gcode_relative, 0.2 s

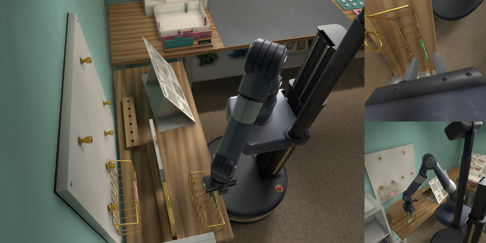R 321 314 142, 0 0 -100, -100 -8 0, 37. Base. Camera 525 661 1136, -12 -57 -81, -98 20 0

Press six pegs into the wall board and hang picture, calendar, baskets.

G91 G1 X1.4 Y0.9 Z-26.0
